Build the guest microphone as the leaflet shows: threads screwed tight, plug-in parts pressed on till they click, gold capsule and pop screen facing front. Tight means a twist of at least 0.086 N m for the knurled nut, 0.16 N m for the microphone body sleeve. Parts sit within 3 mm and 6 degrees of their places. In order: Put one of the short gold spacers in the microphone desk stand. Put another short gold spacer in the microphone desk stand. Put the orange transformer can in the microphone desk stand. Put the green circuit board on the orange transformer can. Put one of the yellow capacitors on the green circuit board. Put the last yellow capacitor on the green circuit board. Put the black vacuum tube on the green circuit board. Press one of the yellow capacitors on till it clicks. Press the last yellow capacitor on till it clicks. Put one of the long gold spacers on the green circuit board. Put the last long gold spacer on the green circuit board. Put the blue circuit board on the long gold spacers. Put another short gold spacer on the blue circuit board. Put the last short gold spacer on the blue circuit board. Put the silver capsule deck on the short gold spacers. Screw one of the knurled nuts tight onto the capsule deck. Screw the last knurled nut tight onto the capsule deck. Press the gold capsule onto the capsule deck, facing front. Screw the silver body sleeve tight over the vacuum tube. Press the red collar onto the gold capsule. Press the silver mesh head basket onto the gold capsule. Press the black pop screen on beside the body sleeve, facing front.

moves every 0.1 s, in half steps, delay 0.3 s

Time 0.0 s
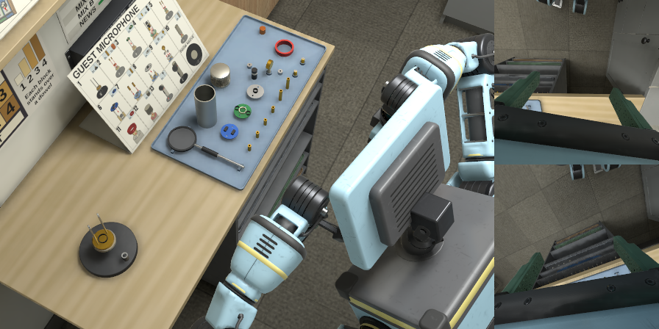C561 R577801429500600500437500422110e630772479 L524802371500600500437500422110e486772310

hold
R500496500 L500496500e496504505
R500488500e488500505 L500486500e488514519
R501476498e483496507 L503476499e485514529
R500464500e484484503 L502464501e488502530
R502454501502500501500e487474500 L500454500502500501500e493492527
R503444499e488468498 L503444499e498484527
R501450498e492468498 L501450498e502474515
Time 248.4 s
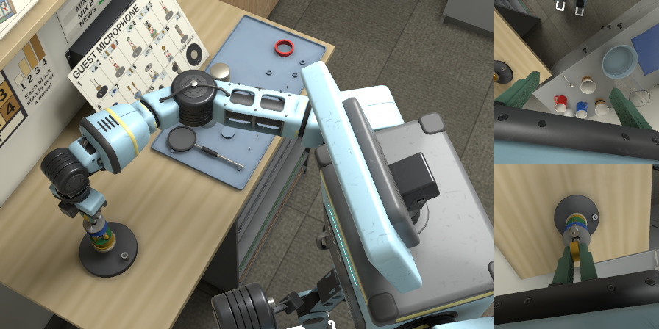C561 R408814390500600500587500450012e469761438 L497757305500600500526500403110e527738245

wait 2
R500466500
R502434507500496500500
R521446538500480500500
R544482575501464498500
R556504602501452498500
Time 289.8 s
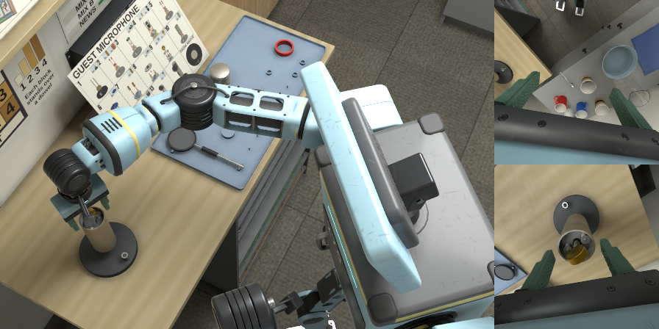C561 R408811390500600500425499434071e469764439 L497757305500600500526500403110e527738245

R549492570500496500500
R563518593499496497500
R569522599499494497500
R571526600500494500500
R571528600501494498500e570512604
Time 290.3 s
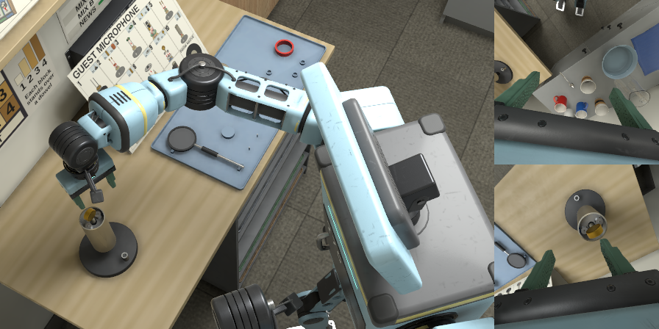C561 R417803403499600500426499433071e474761455 L497757305500600500526500403110e527738245

R571526600501494498500
R573526601501494498500
R573530601501494498500
R571528600499494497508
R569528599498494499500
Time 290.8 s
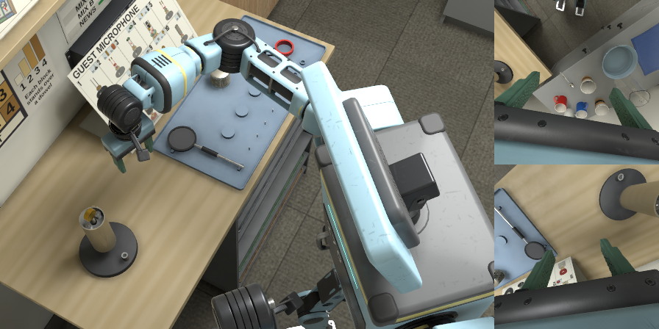C561 R436809430499600500430499429071e493765483 L497757305500600500526500403110e527738245

R570528598500494500500
R570526598501494498500
R570526598501496498500
R570528598501496498500
R571528600500494500500e604500522
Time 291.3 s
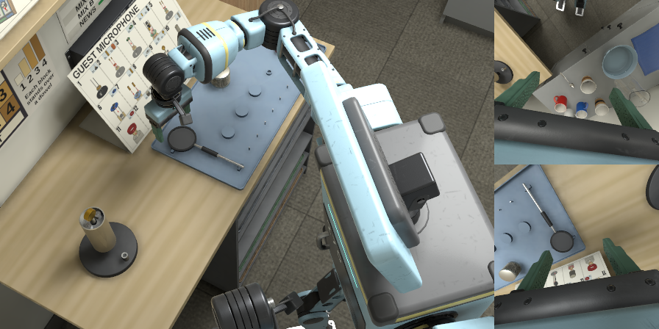C561 R454817458499600499434499425079e520766500 L497757305500600500526500403110e527738245

R571528600500494500500
R570528598500494500500
R572530598501494498500
R570528598501494498500
R570528598501494498500e576498492
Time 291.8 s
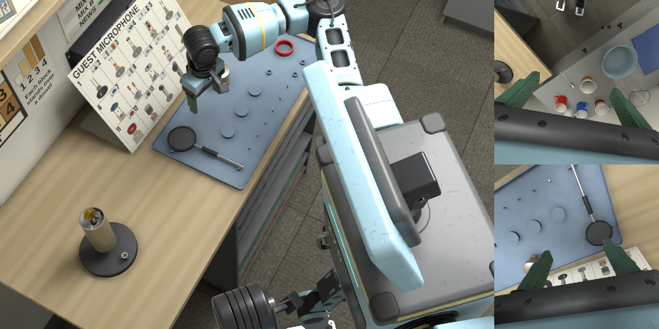C561 R473824485500600499438499421079e548765506 L497757305500600500526500403110e527738245

R570528598500496500500e568502490
R570530598500496500500e561500488
R570530598502494501500e550500488
R570532598502494501500e541502490
R569532595500494500500e532506491
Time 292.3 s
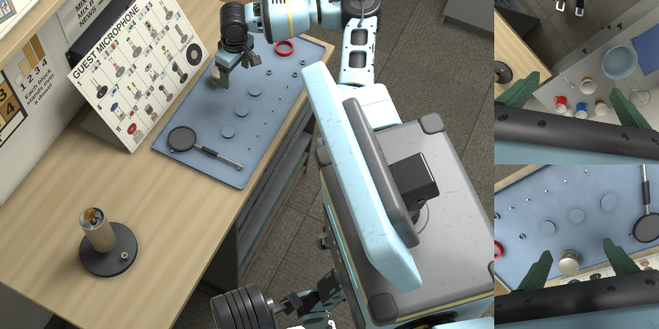C561 R491832512500600499442499418079e568765504 L497757305500600500526500403110e527738245

R571534596501494498500e521510494
R570536598501494498500
R569536595500494500500
R565540592502494501500
R560540582502496501500
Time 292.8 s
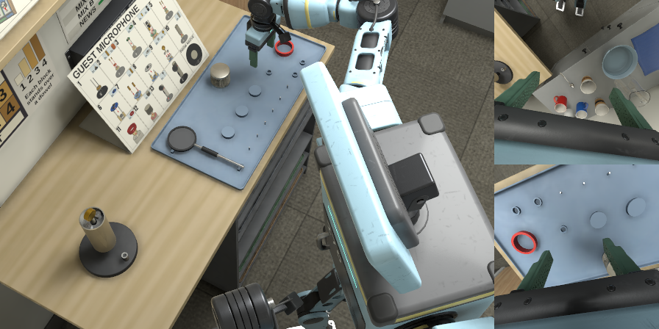C561 R510841539500600499447500415079e575767502 L497757305500600500526500403110e527738245

R549540570502496501500
R533536548
R518530529501498498500
R507518513
R501506504
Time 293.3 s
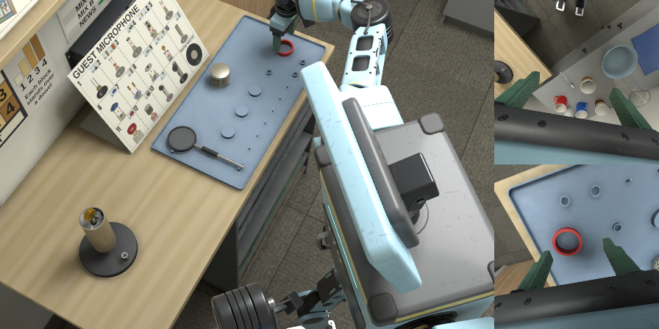C561 R524852560500600500450500413079e571773503 L497757305500600500526500403110e527738245

R500500500502500501500
hold
hold
R496516505
R493532508
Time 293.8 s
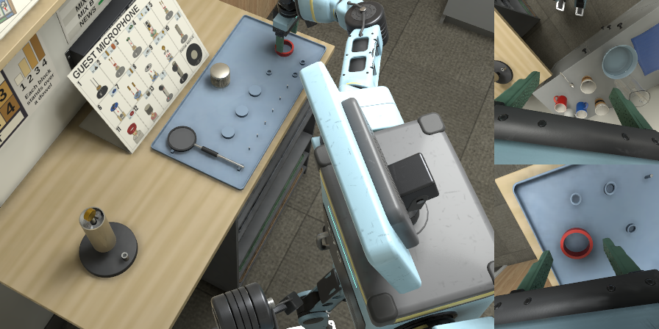C561 R525854561500600500451500413079e570774503 L497757305500600500526500403110e527738245

R492538506
R495536503
R499528502
R500520500
hold
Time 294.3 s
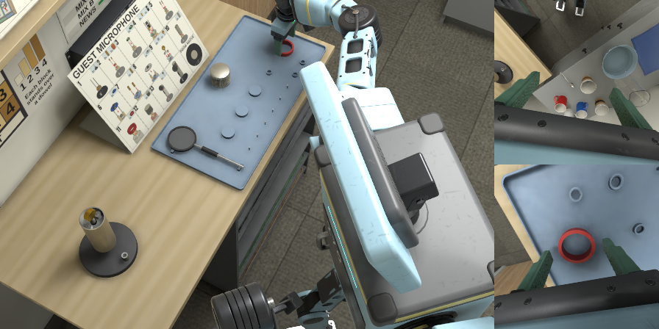C561 R524861563500600500451500413079e566778503 L496757305500600500526500403110e527738245

hold
hold
R500500500500500500460
R500500500500500500460
R500500500500500500460
R500500500500500500460
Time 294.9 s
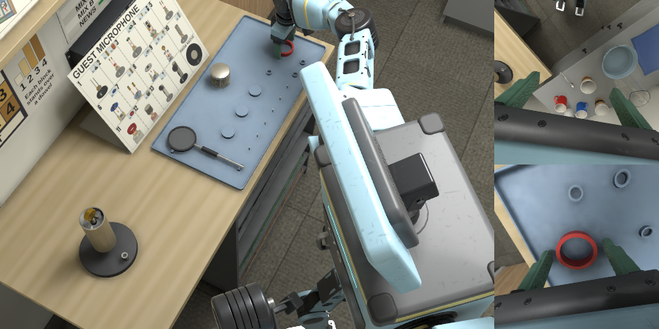C561 R524864563500600500451500413079e565780503 L497757305500600500526500403110e527738245

R500502500500500500490
R500500500500500500490
R500500500500500500490
hold
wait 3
R500488500
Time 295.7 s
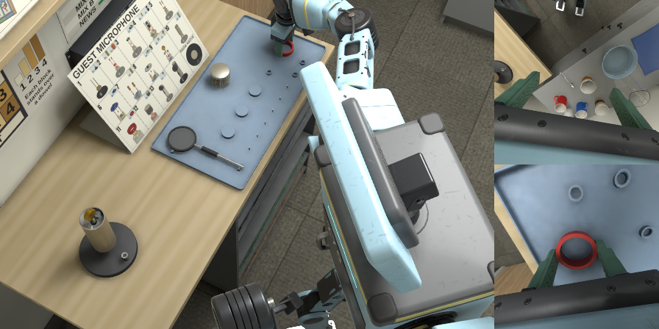C561 R524864563500600500451500413059e565780503 L497757305500600500526500403110e527738245

R497474495
R480456471
R461442444
R447442422e533464496
R436448411e523474495
R431454405
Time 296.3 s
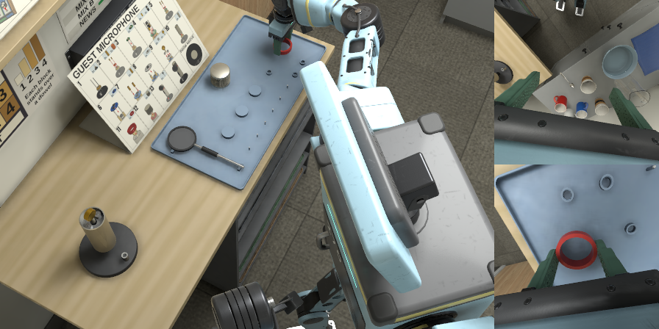C561 R520855556500600501451500413059e570773503 L497757305500600500526500403110e527738245

R431458405
R430458402
R430460402e484492505
R431462401e472498508
R430462402e463498509
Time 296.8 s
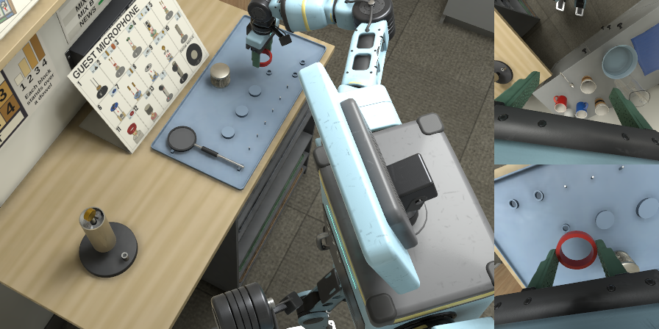C561 R502843531500600500451500413059e572766503 L497757305500600500526500403110e526738245

R430464402e453498510
R429464400e444500510
R431466401e439502508
R431466401e427504506
R429464400e417504503
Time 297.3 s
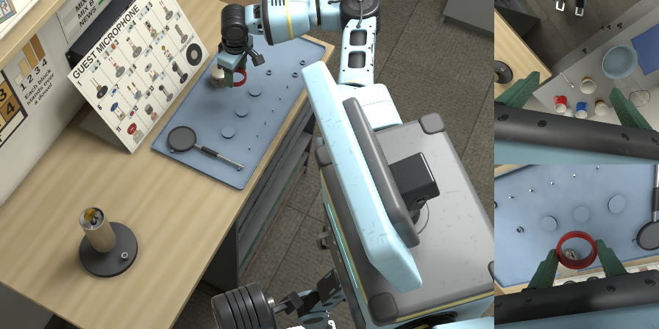C561 R484832503500600500451500413059e561766505 L497757305500600500526500403110e527738245

R428464402
R431468401
R431468401
R431468401
R431468401
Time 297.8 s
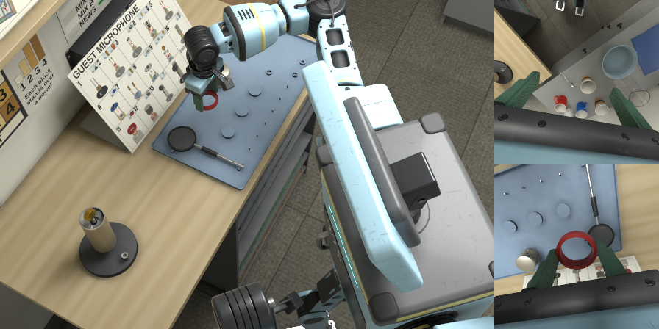C561 R466823476500600500451500413059e538766505 L497757305500600500526500403110e527738245

R431468401501500503500
R429466400
R429468400
R429468398e401488435
R433470401e408484427
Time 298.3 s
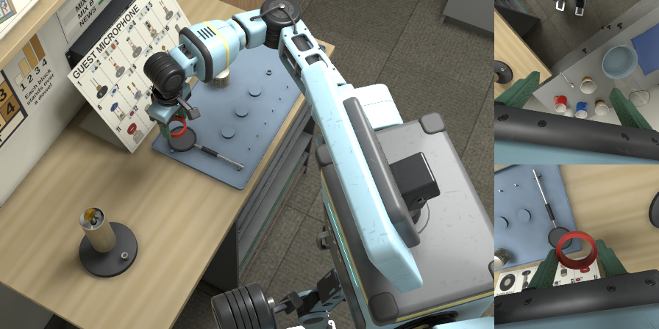C561 R448814449500600500451500413059e510766495 L497757305500600500526500403110e527738245

R433470401e414484420
R431470401e421482412
R431478401
R429474398
R431480399
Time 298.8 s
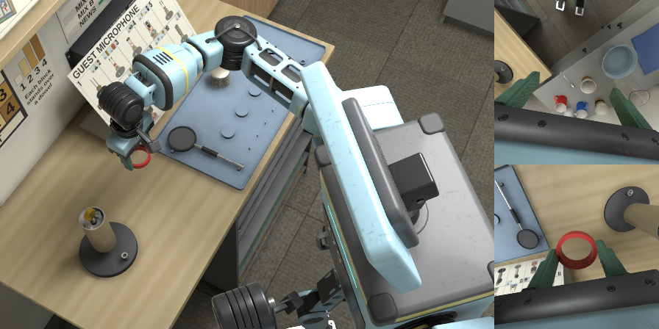C561 R429806421501600500451500413059e485762474 L497757305500600500526500403110e527738245

R437486409
R444492419
R457504443
R473514466
R488514486
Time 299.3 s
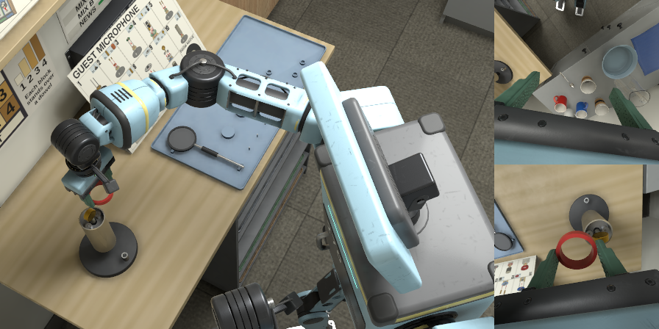C561 R412801395501600500451500413059e470759445 L496757304500600500526500403110e527738245

hold
hold
hold
R497520501
R497540503e499512504
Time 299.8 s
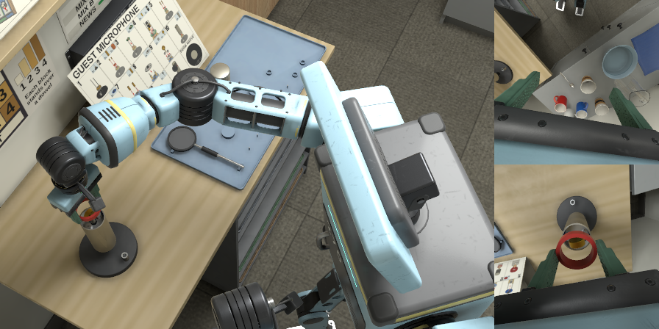C561 R409803390500600500451500413059e469760438 L497757305500600500526500403110e527738245

R497548503
R499542502
R502528501
hold
hold
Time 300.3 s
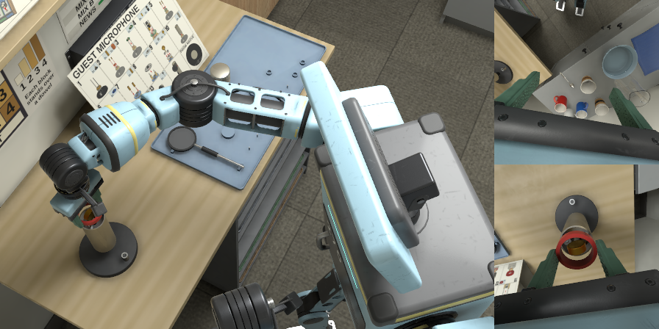C561 R408812390500600500451500413059e469763439 L496757305500600500526500403110e527738245

hold
R499506502
R497508501
R498510499
R501508498
hold
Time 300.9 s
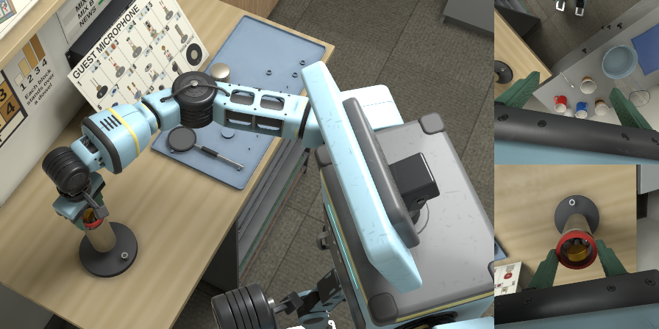C561 R408814390500600500451500413059e469764439 L497757305500600500526500403110e527738245

hold
R500502500
hold
hold
R500502500
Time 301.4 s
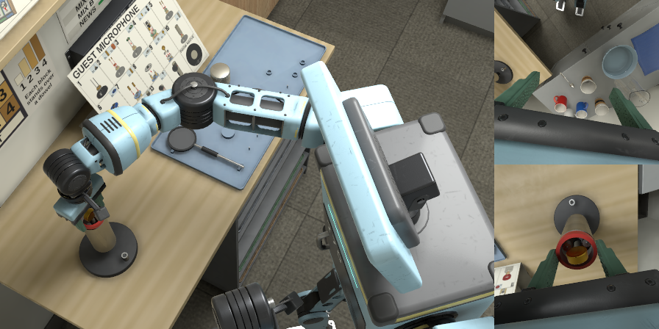C561 R408816390500600500451500413059e469765439 L496757305500600500526500403110e527738245

R500506500
R500512500
R500516500
R500524500
R500526500
hold
